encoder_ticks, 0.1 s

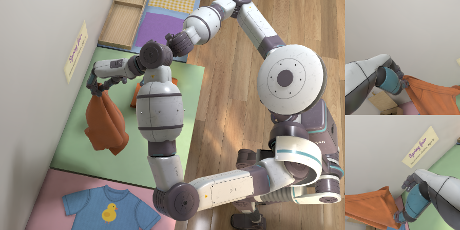R joints 126 59 -80 125 56 -41 144, 746 -42 1094, 23 95 -21, 89 -30 -36, 80, tips 22 9 153, 30 110 154, 6 109 154. L joints 144 36 -64 98 51 -108 54, 799 174 1307, 29 21 -93, -92 -19 -33, 0, tips 33 -55 150, 29 -73 155, 7 -61 150. Torso joints 284. Base. Camera 481 874 2389, 5 -52 -85, -98 -19 6
3482,2721,1138,3468,2680,1584,3683,80,22,9,153,30,110,154,6,109,154,3686,2455,1318,3165,2628,814,2658,0,33,-55,150,29,-73,155,7,-61,150,284,0,0,2048

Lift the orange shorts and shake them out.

3449,2698,1153,3471,2611,1569,3774,78,22,9,153,30,107,154,6,108,154,3696,2452,1300,3153,2624,818,2671,0,25,-76,141,29,-50,146,7,-61,150,284,0,0,2048
